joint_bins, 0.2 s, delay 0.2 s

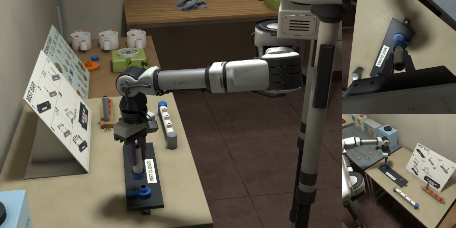R joints -99 106 95 106 75 81 -157, 576 354 126, 0 -1 -100, 46 89 -1, 24. Torso joints 642. Base. Camera 206 1382 803, 23 -86 -45, -97 -24 -3

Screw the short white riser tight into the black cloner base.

126 128 130 129 129 126 120 47 128 128 128 128
